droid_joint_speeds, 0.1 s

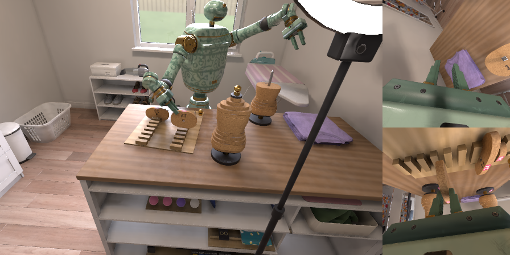R joints 15 36 51 88 115 -137 -18, 400 -565 947, 57 39 -73, -63 77 -7, 15. L joints 124 8 -97 52 115 -73 148, 696 18 1285, 66 -27 -70, -71 7 -70, 29. Torso joints 331. Base. Camera 1149 -1144 1443, -62 57 -53, 66 75 5

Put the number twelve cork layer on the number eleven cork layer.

[0.05, -0.17, -0.10, 0.93, -0.14, 0.12, 0.28, 0.94, 0.00, 0.00, 0.00, 0.00, 0.00, 0.00, 0.00, 0.74, 0.001, 0.000, 0.000, 0.00]
